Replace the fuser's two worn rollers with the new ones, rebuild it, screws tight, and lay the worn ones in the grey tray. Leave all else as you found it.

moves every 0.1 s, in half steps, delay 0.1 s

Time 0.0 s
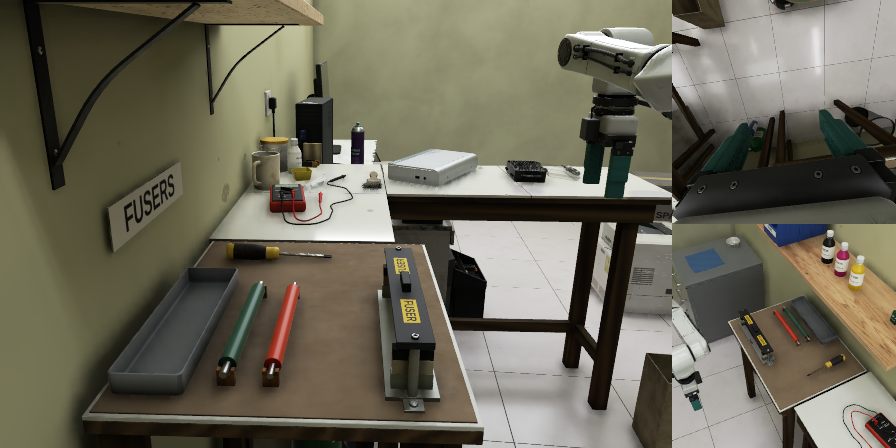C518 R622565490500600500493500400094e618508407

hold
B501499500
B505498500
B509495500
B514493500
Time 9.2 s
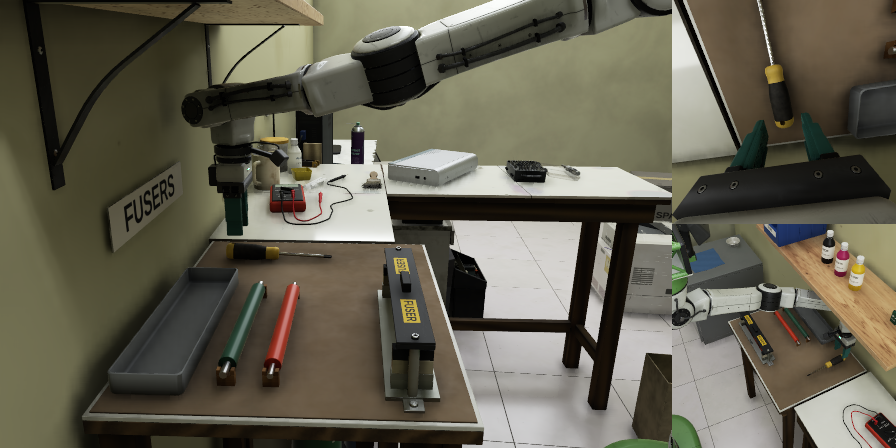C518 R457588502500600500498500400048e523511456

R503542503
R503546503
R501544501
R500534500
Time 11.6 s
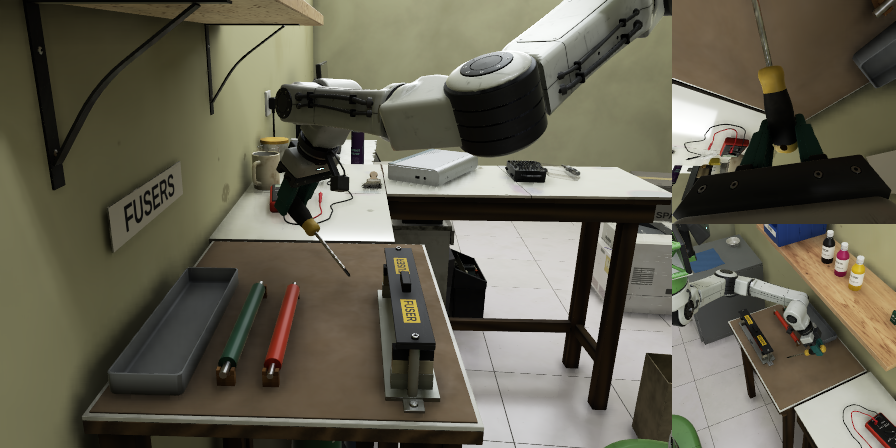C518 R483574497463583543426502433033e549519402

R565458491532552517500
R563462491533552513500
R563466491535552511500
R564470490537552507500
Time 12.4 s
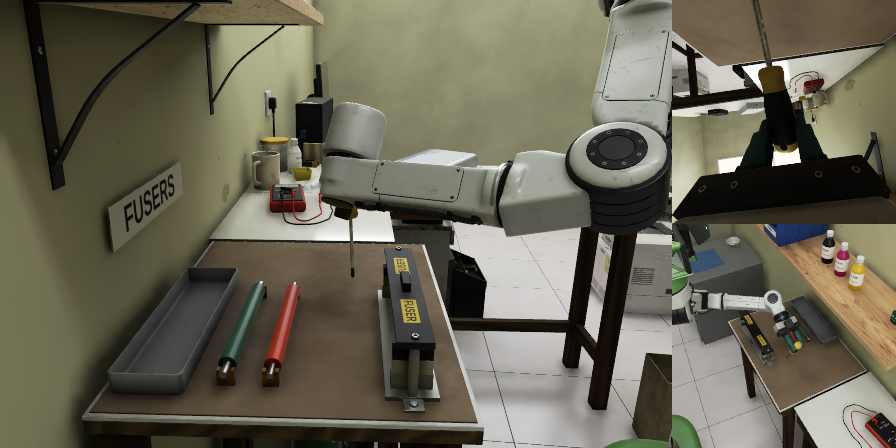C518 R511559493503543590400502502033e579538395

R567492484536554491500e482518525
R560494485530548491500e478512526
R551496488526542493500e478510526
R539498492519532494500e479506519
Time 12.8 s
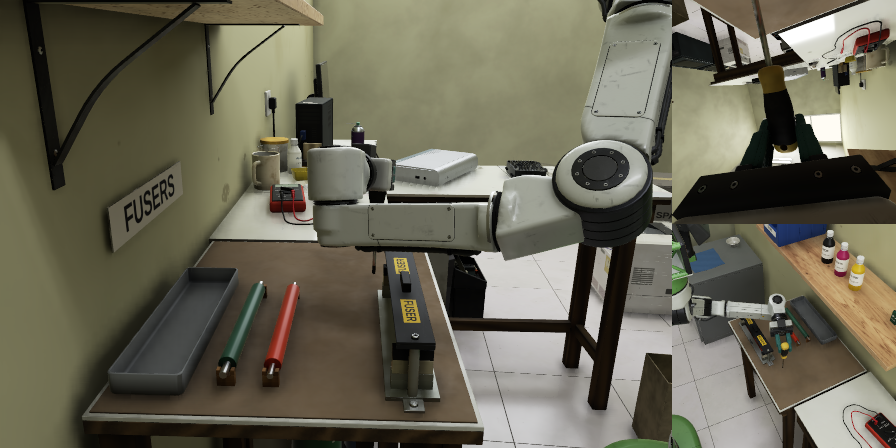C518 R524557489538519591408502538033e577543401

R527502494513522493500e485506514
R516506496507512496500
R507512499
R503514500
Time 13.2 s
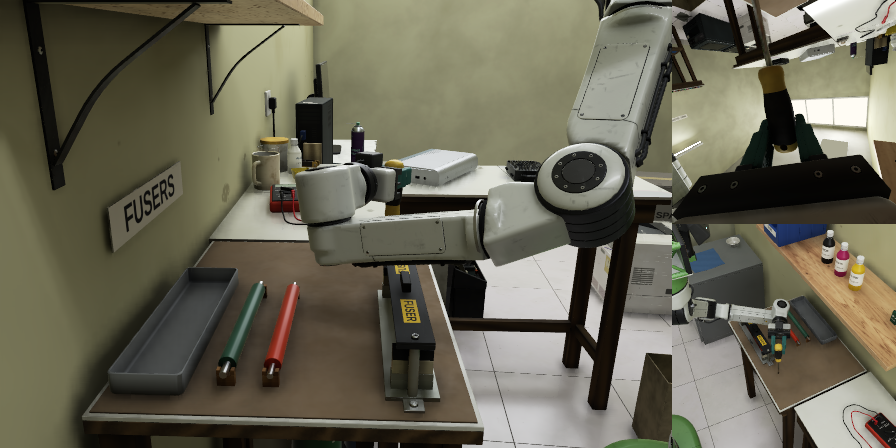C518 R530557488553507585415500553033e574544404

R500512500
hold
R500514503
hold
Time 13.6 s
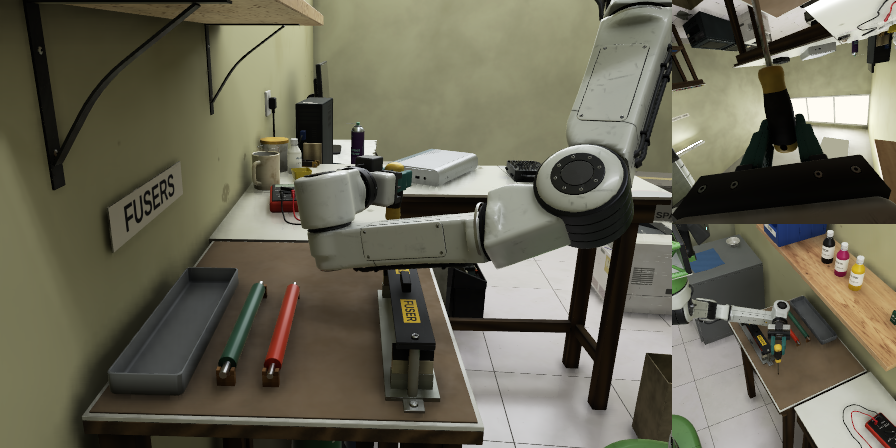C518 R530558487553506584415500553033e575545404

hold
R501512501490500507506
R501510501483500511500
R499510499475500515500
R497510497471500516500e486466473
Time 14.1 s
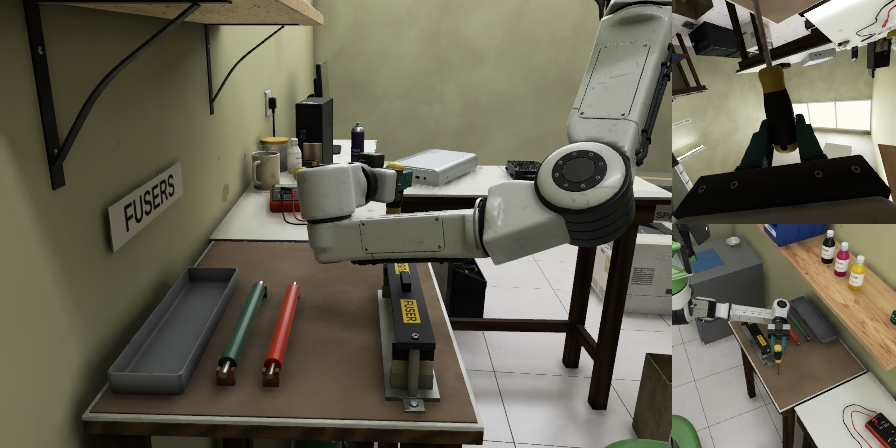C518 R531558488553513584416499554033e574544403

R497512497470500517506e483460470
R499512499470500517500
R500512497467500520500
R499512496464500520500
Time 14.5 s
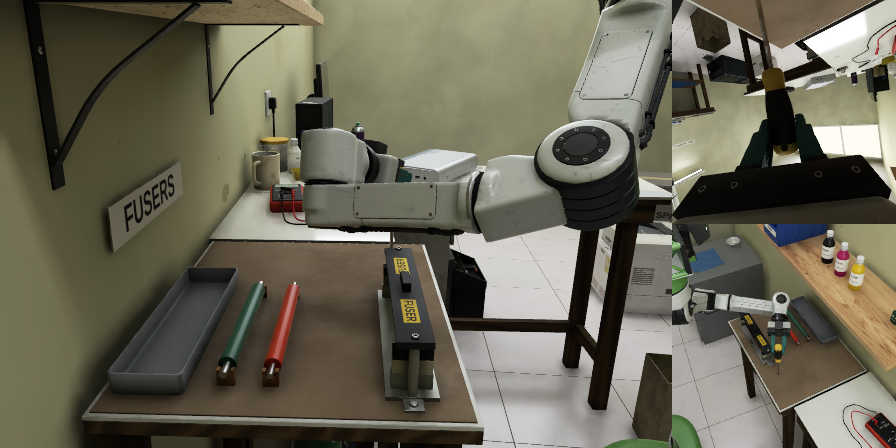C518 R530559487550535579416499554033e572537398

R496512496462500521500
R496512496464500523500e473446476
R496512496462500524500e473442476
R495510494462498524500e471440480
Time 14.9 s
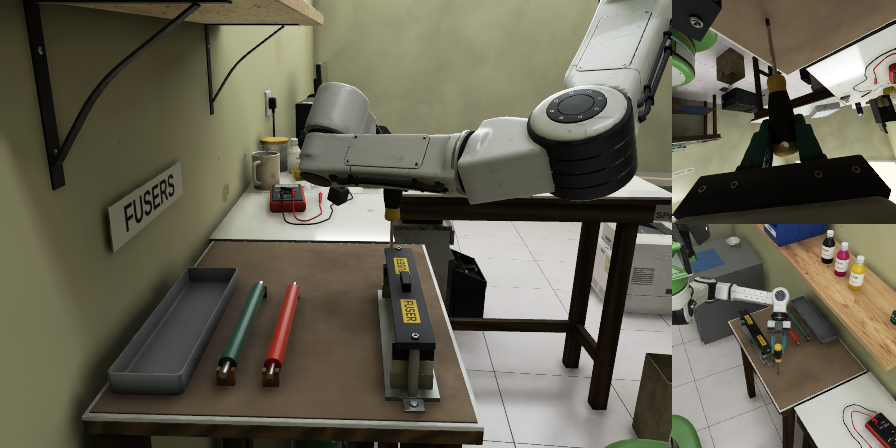C518 R530561486543561567416500554032e567527393

R496510496462500524500
R496510493462500524500
R496510493461500525500
R495510494464500525500
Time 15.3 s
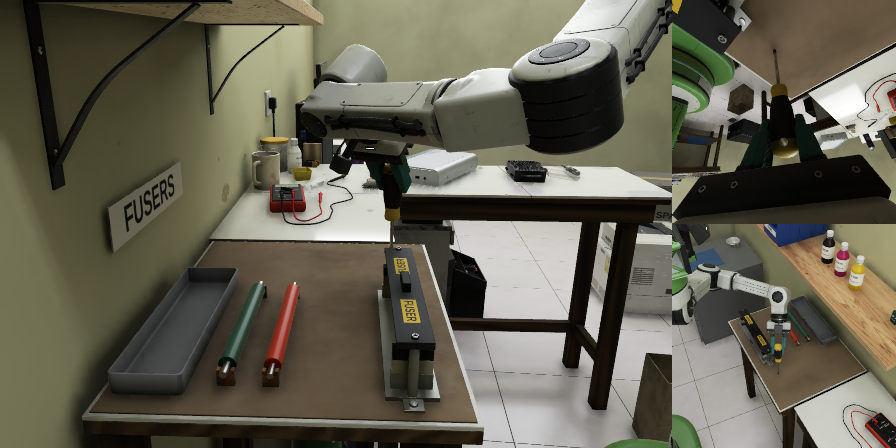C518 R529562485531582548416500554032e560515390

R495508494465500524500
R495508494465500524500e451438518
R495506494467498523500
R495506494468500521500
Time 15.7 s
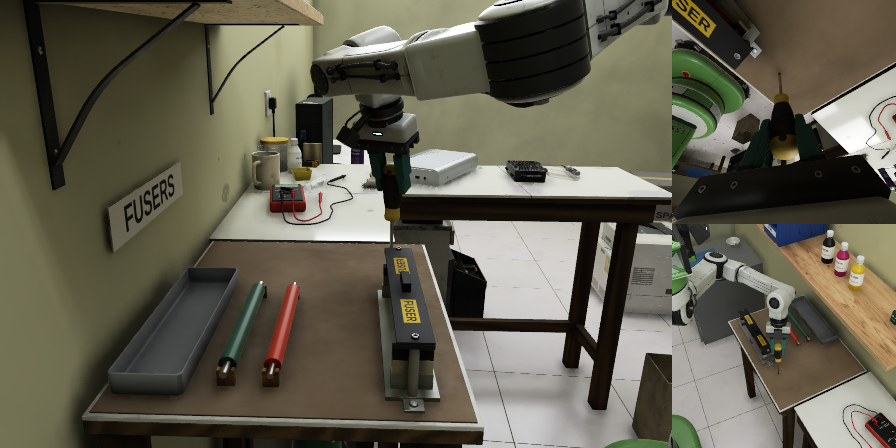C518 R529563484517595526416500554032e551503392

R495506494471500519500
R496504496474500519500
R496504496477498516500
R497504497480500513500
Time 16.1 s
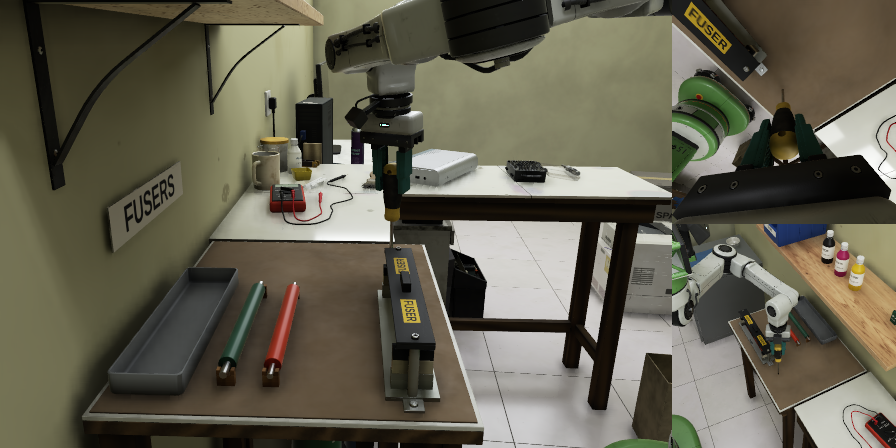C518 R528563483505600507416500554032e542494398

hold
R499504499496500504500
hold
hold
R499486499499506501490
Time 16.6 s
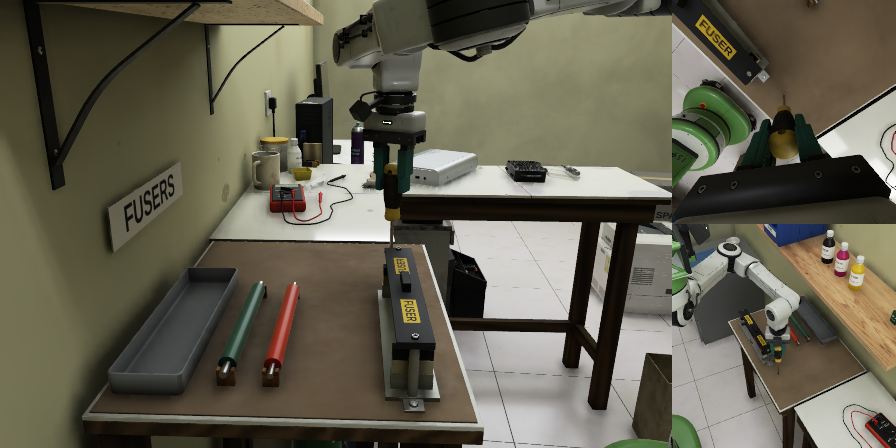C518 R528563483501600501416500554032e539491402

R499466499499512501500
R499436501499522501500e499484499
R500416500500532500500e503492497
R502400493500544500500e508492488
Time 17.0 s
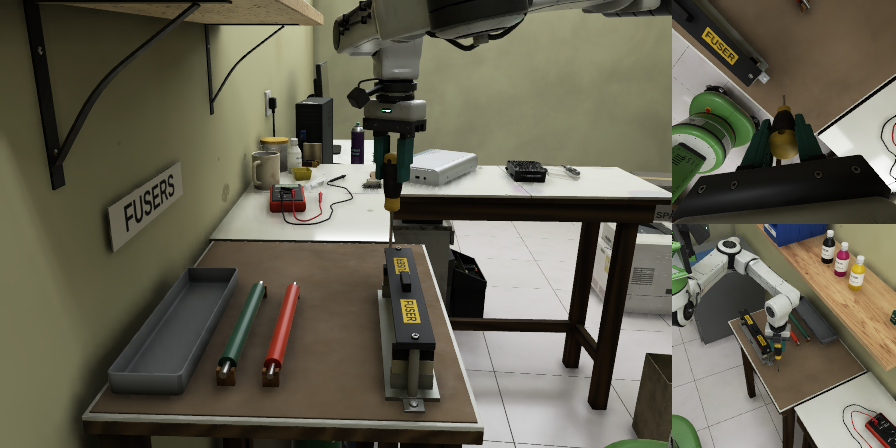C518 R528556483500600500421500561032e538489402

R501398480500552500500e513500482
R502430443500550500500e541518456
R504468410500540500500e571520432
R504492398500532500500
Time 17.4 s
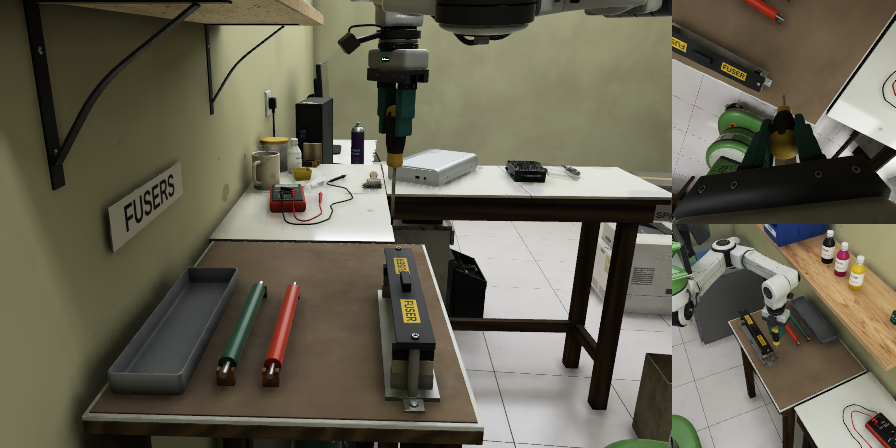C518 R528537478500600500446500584031e542489397

R503502412500526500500
R501514442500520500500
R501524472500514500500
R499518490
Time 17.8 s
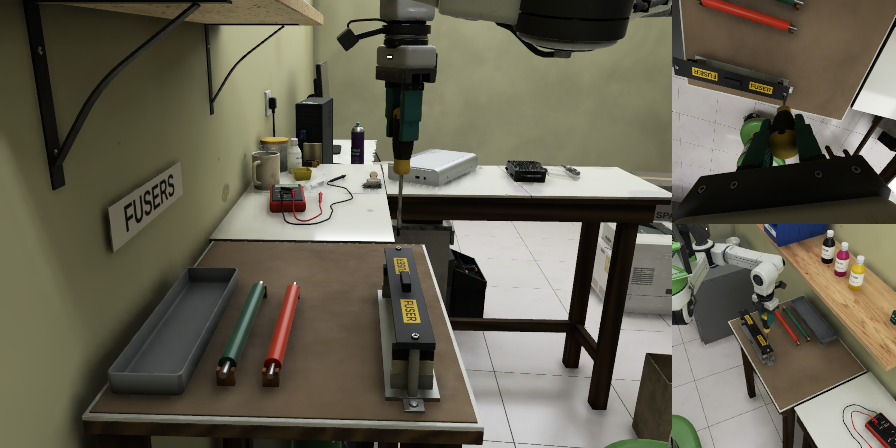C518 R528538460500600500463500593031e558492384

hold
hold
hold
R502504511
R506510521
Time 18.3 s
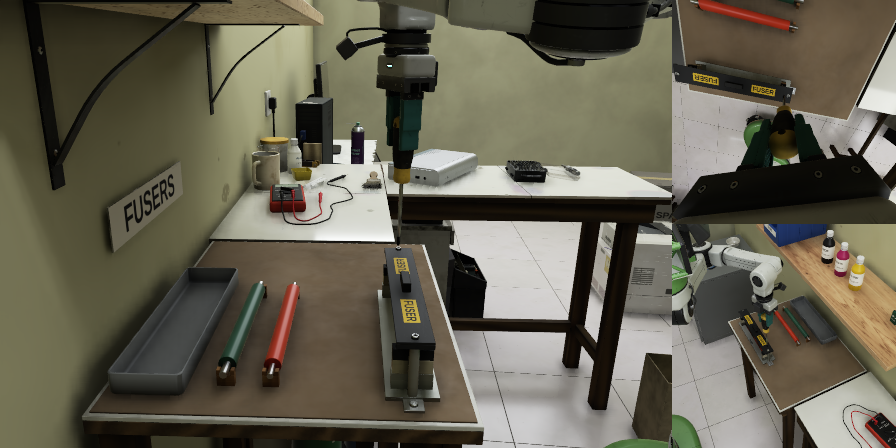C518 R528540459500600500466500594031e560493383

R504514519
R501514507500494500500
R500510500500454500500
R501506499500412500500e502484496
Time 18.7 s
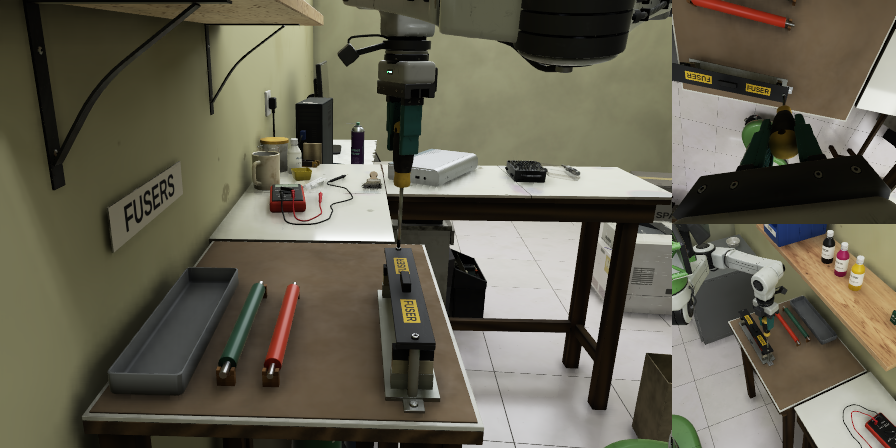C518 R529542462500600500465500594031e557495385

R501506499500390500500e499476499
R501506499500386500500
R503506500500384500500e501512501
R501506499500384500500
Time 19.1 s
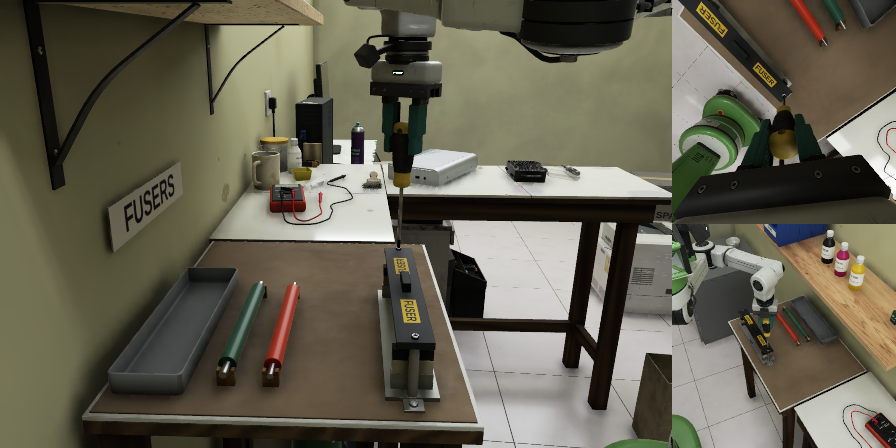C518 R529542462499600500413499549031e558493384

R500506500500384500500e498508504
R500504500500384497500e496482501
R501504501500384500500
R503504500500384500500e501502499
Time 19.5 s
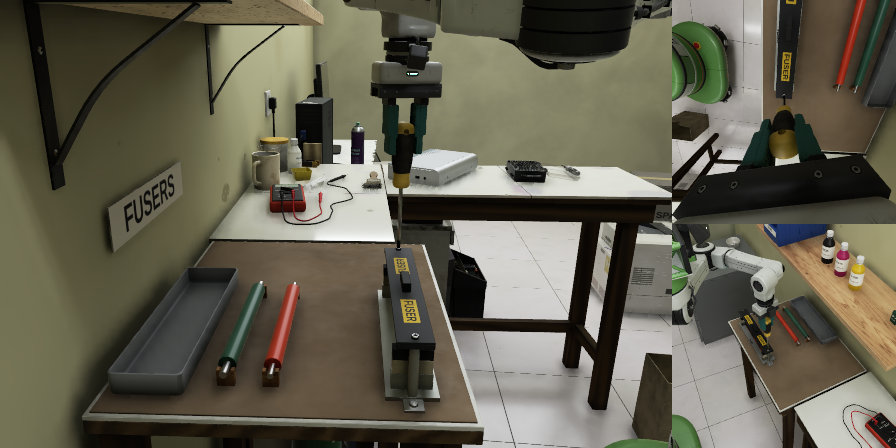C518 R529543462500600500405500469031e557493385

R503504500500384500500
R501504499501384499500
R500504500501384499500e500508503
R500504500501384499500e497478500
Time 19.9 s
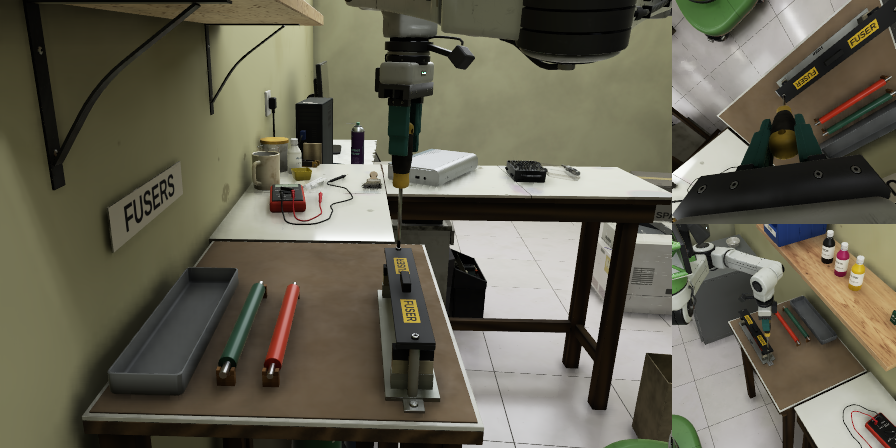C518 R529543462499600500459499409031e558495385

R501504501501384499500
R501504501500386500500e499502501
R501504501500386500500
R500504500501384499500e500516506
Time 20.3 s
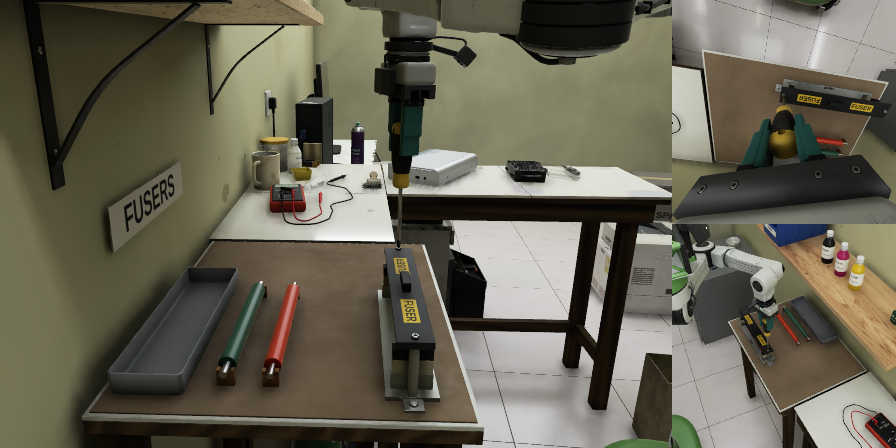C518 R529543462499600500539500408031e557493385

R500504500501384499500
R500504500501384499500e500486497
R500504500501384499500e500480497
R500504500501392499500
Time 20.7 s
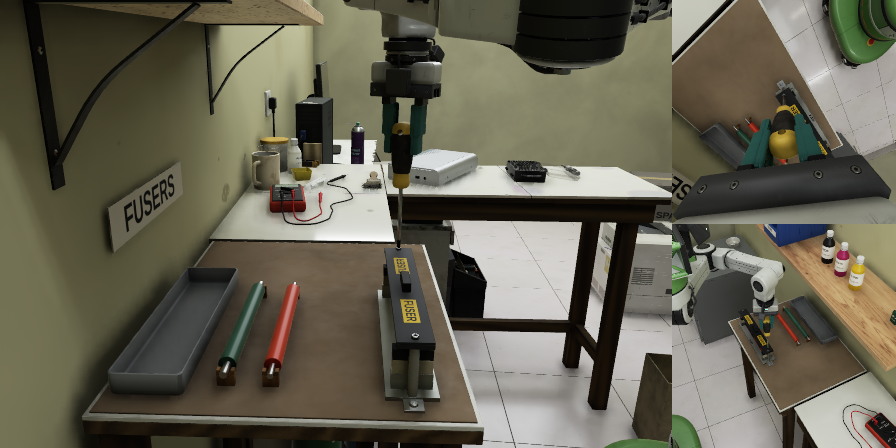C518 R529543462499600500594500467031e557494385

R501504501500430500500
hold
hold
hold
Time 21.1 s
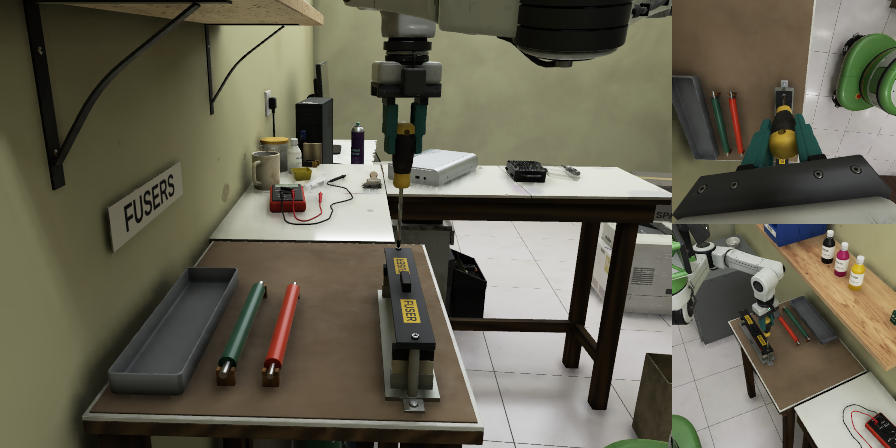C518 R529543462499600500598501517031e557493385

R500496500
R500490500501508499500
R501488501500546500500e497486500
R503494500500590500500e499480499
R501498499500614500500
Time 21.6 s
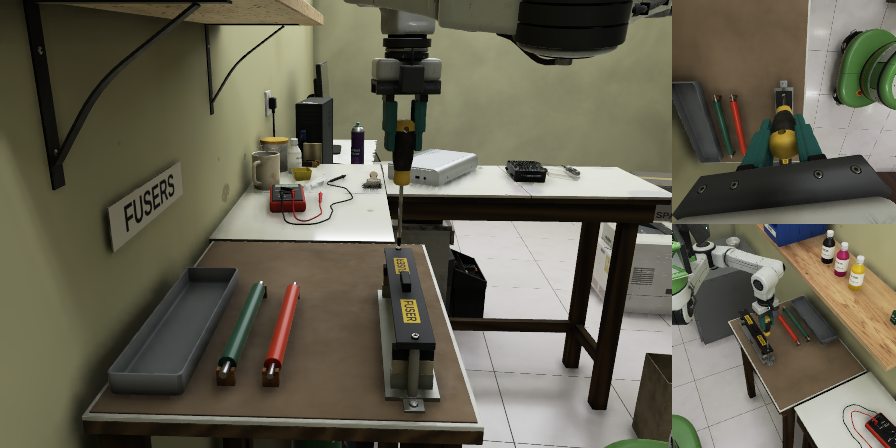C518 R529541462500600500600500505031e557492385

R500498497500618500500e503506500
R500498500500618500500
R501500501499618499500
R501500499497618500500
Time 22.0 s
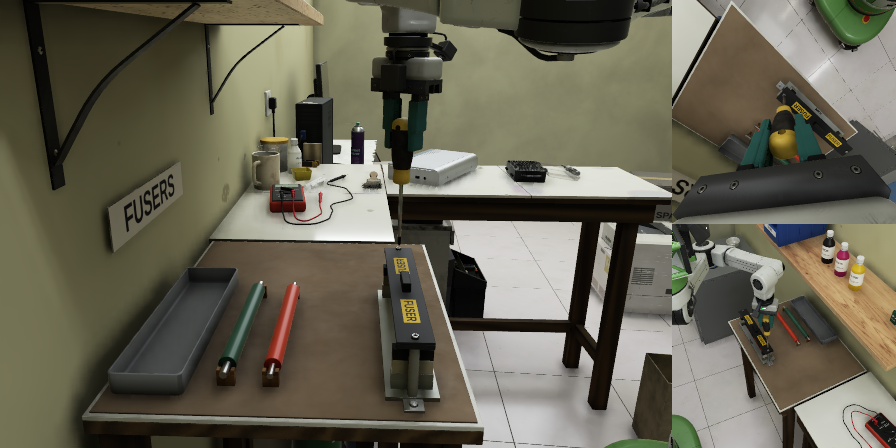C518 R529541462500600500571501429031e557492385

R501500499500618500500
R501498499500620500500
R500498500500620500500
R500498500500618500500e501506499
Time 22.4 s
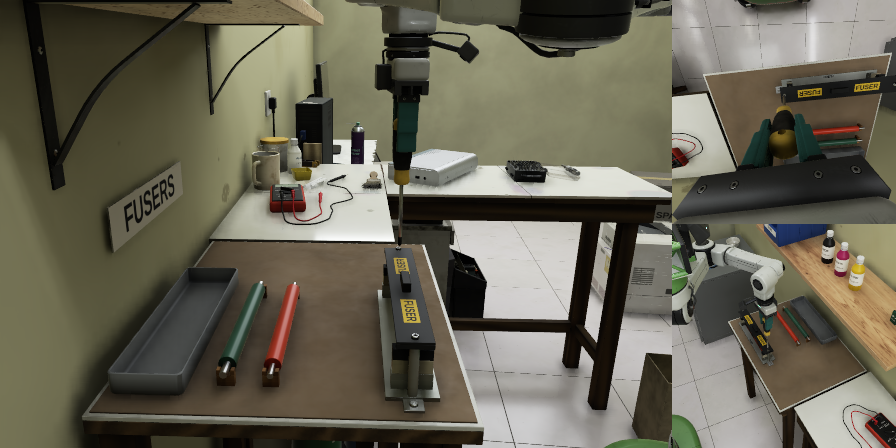C518 R529541462500600500493500400031e557491384

R500500500500618500500
R499500499500618500500
R499500499499620501500e501504499
R500498500499620501500
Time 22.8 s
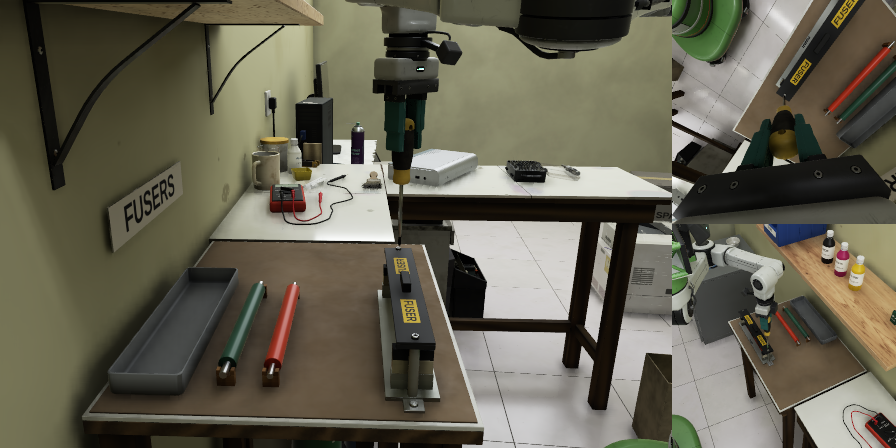C518 R529541462500600500420500440031e557491384

R500498500500618500500
R500498500499618499500
R500500500500620500500e498504504
R499500501500620500500
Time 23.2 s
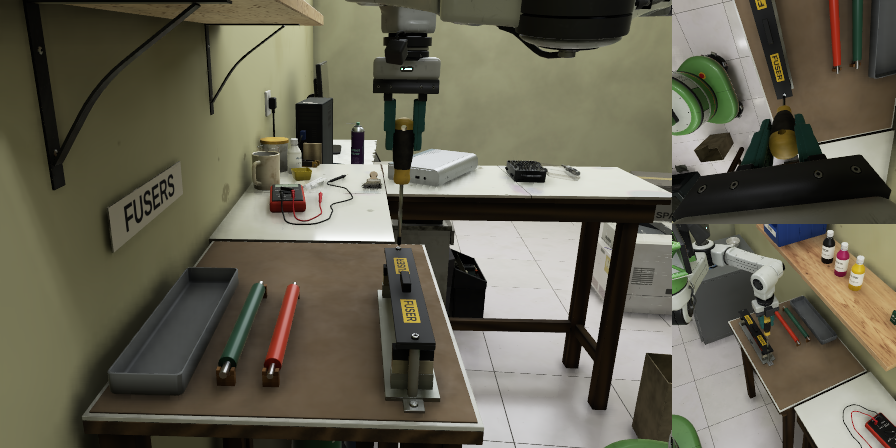C518 R529541461500600500402500521031e557491384

R500500500500618500500
R500498500500618500500
R501500501500612500500
R500506500500572500500
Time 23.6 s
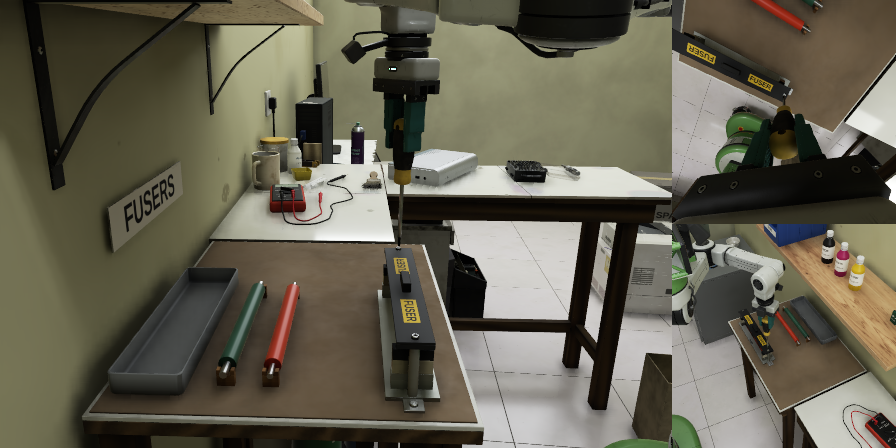C518 R529541462500600500452500588031e557491385

R500514500500520500500e501498499
R500510500500456500500e501502499
R500504500500408500500e500510503
R500504500500386500500
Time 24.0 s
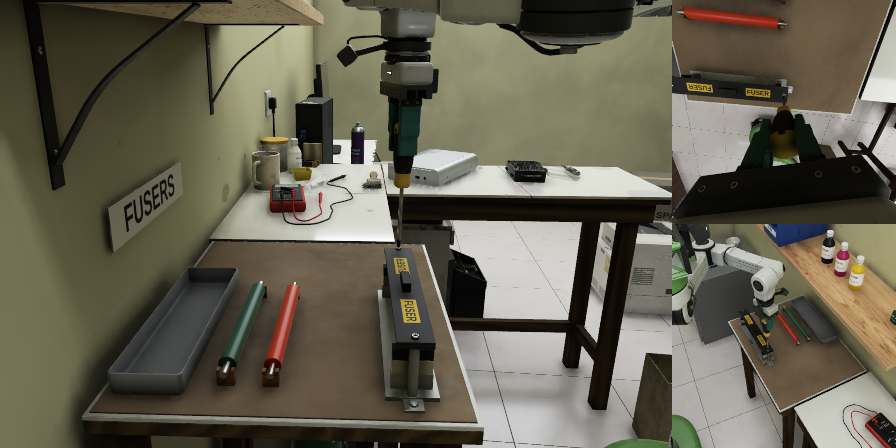C518 R529543462500600500469500595031e557490384

R501504499500380500500
R501504499500380500500e504520499
R501504499500378500500
R501504501500378500500e497486500
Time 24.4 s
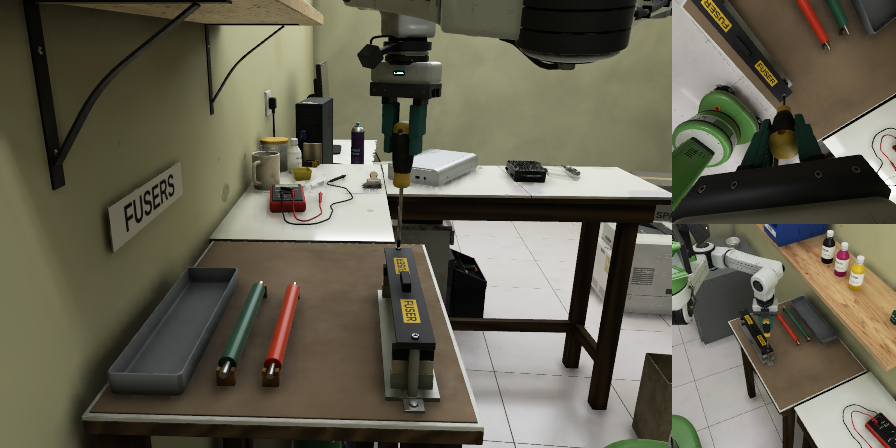C518 R529543462499600500409499542031e558494385

R501504501500380500500e497476497
R503504500500380500500
R501504499500378500500
R500504500501378499500e501520504
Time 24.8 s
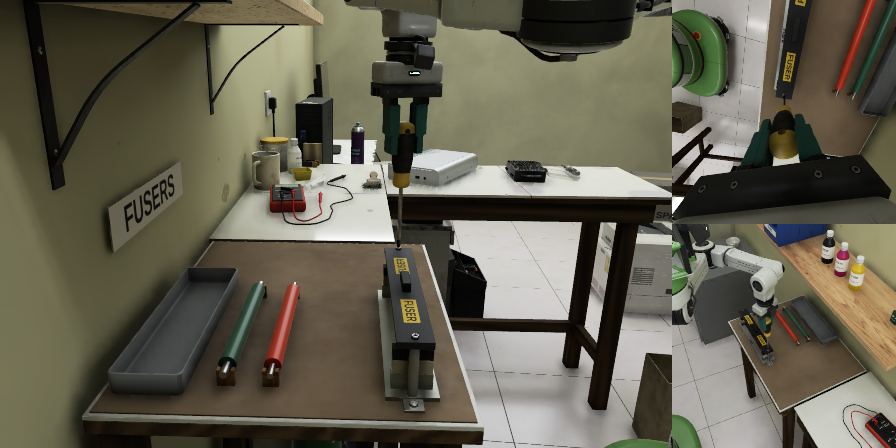C518 R529543462499600500409499459031e557492384

R500504500501380499500e500506503
R501504501500380500500e497480497
R501504501500378500500e496484501
R501504501501378499500
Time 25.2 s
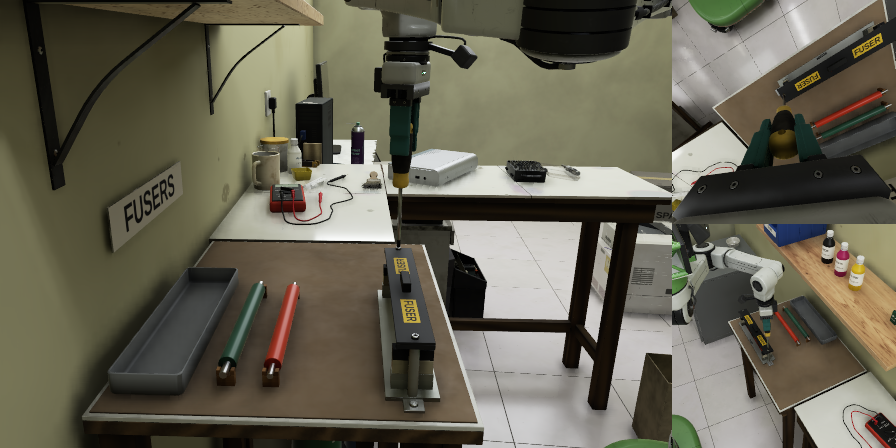C518 R529543462499600500471500404031e557493384

R500504500501380499500e500516506
R500504500501380499500
R501504501501378499500e500508503
R501504501501378499500e500500500
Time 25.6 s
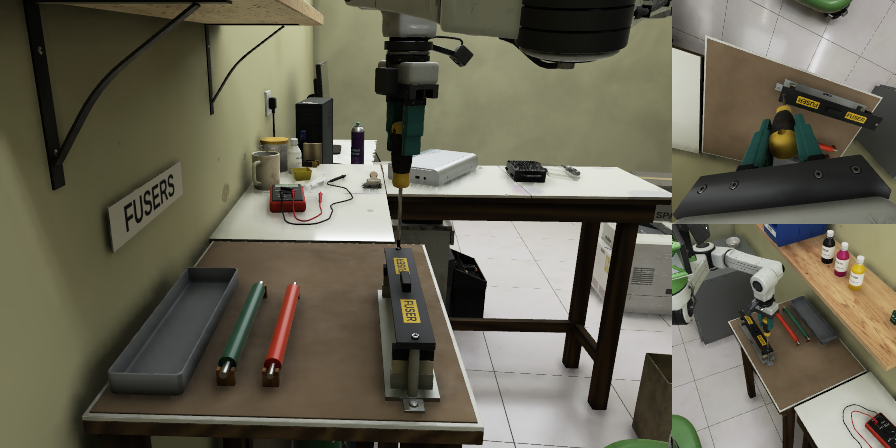C518 R529543462499600500553500415031e557494385

R501504501501378499500
R500504500501380499500
R500504500501388499500e501520504
R500504500501426499500
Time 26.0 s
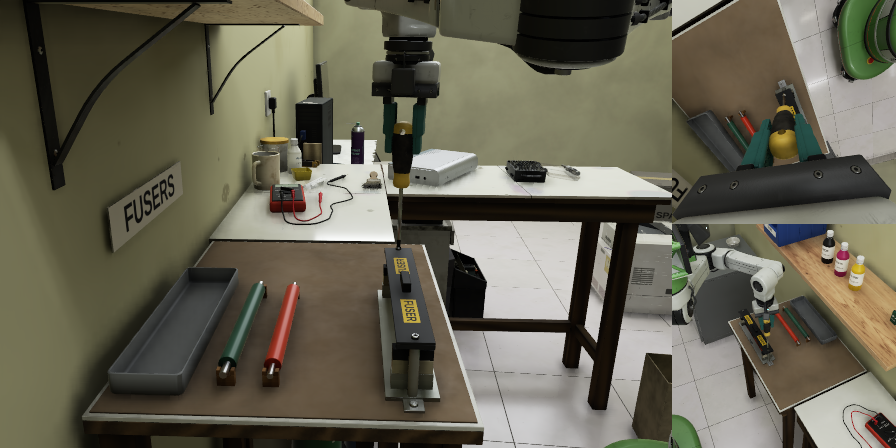C518 R529543462499600500599501485031e557496385

hold
hold
R501504501500498500500
hold
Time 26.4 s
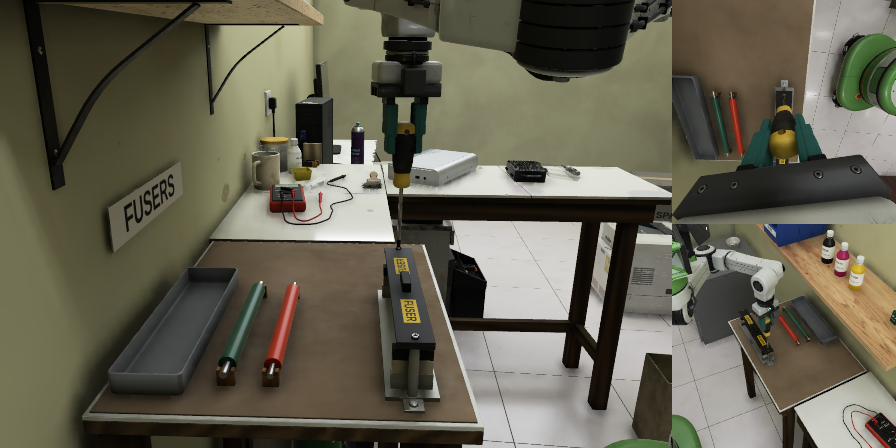C518 R529543462499600500599501517031e557497385

hold
R500496500
R500490500501506499500
R500488500501546499500
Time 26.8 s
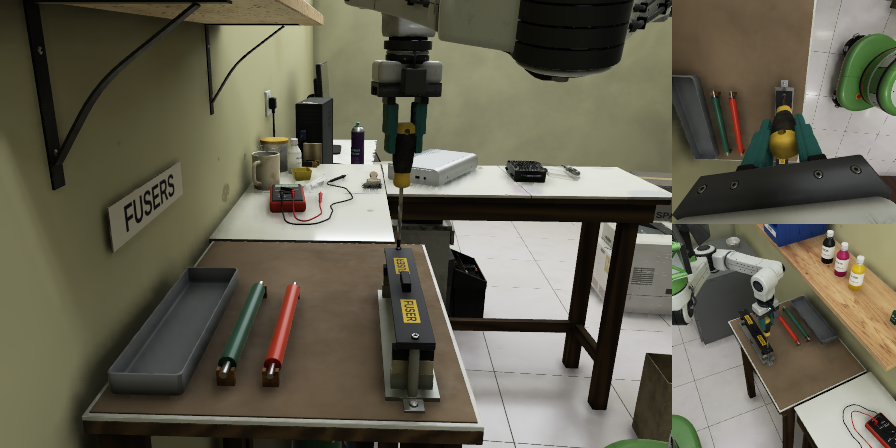C518 R529542462499600500599501517031e557497386

R500494500500590500500e499482499
R503498500500614500500
R503500500499618499500
R501500499499618501500e500484497
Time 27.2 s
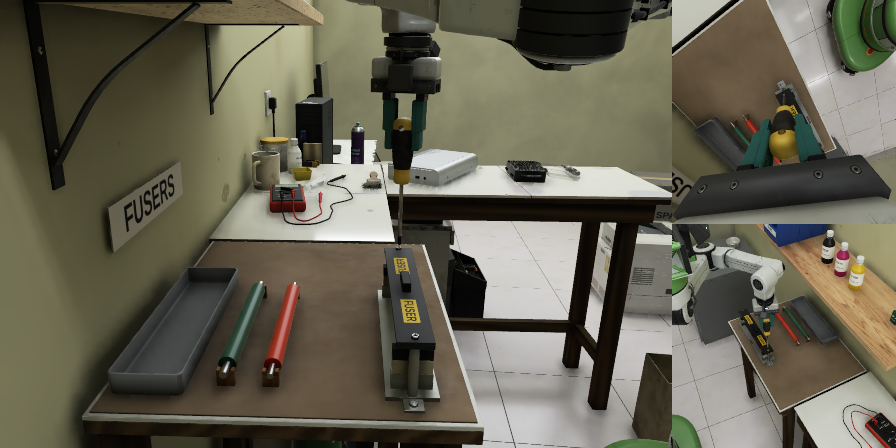C518 R529541462500600500589500455031e557494385

R500498500499618501500
R501498499500618500500
R500500500499620499500
R500500500499620499500
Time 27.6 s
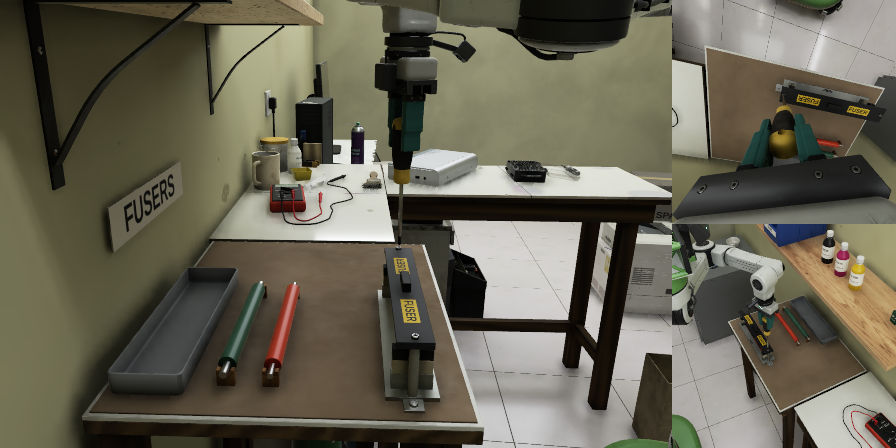C518 R529541462500600500525500403031e557492385

R500498500500618500500
R500498500500618500500
R501498499500618500500e501508501
R500500500500620500500
